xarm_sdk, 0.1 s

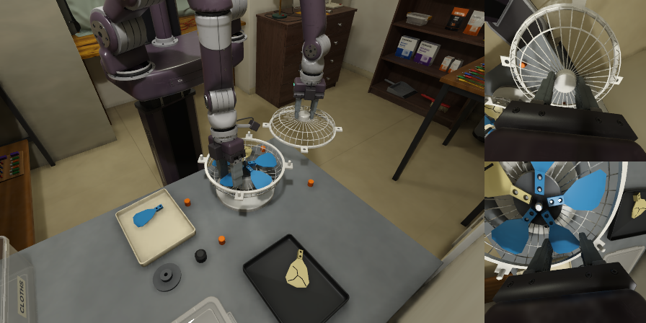R 406 -148 118, 20 -11 -97, 98 -7 21, 53. L 393 222 147, -1 0 -100, 79 61 -1, 41. Base. Camera 783 -473 632, -52 52 -68, 71 70 -2
right.set_servo_cartesian([406.2, -148.4, 117.8, 167.7, 5.4, 84.9])
right.set_gripper_position(475)
left.set_servo_cartesian([392.8, 222.2, 146.7, -179.4, -0.1, 127.8])
left.set_gripper_position(370)
base.move(0.0, 0.0, 0.0)

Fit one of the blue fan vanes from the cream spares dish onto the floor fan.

right.set_servo_cartesian([406.5, -148.5, 115.1, 167.6, 5.4, 84.8])
right.set_gripper_position(388)
left.set_servo_cartesian([392.8, 222.3, 147.1, -179.4, -0.2, 127.8])
left.set_gripper_position(280)
